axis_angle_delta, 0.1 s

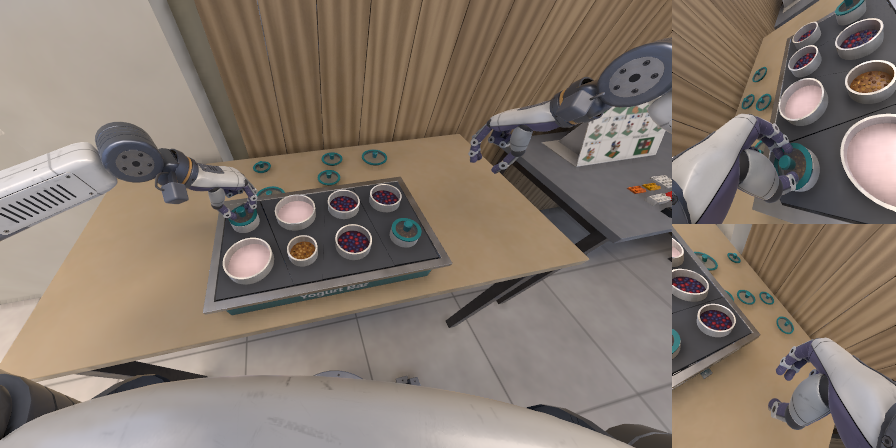R 559 -301 237, 0 1 -100, 82 58 1, 33, tips 15 23 124, 23 71 125, 6 71 125, -10 40 66, -21 39 59. L 465 251 141, -1 0 -100, -71 70 1, 25, tips 14 -27 124, 23 -67 125, 6 -67 125, -10 -40 63, -22 -39 57. Base. Camera 126 5 535, 62 4 -78, 6 -100 0

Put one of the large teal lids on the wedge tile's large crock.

right thumb: 0.0 0.0 0.0; index: 0.0 0.0 0.0; middle: 0.0 0.0 0.0; little: 0.0 0.0 0.0
left position: 0.0 0.0 1.1; gripper: 3.0; thumb: 0.1 0.3 0.0; index: 0.0 -0.2 0.0; middle: 0.0 -0.3 0.0; ring: 0.0 0.0 0.2; little: 0.0 -0.1 0.1
base: 0.0 0.0 0.0
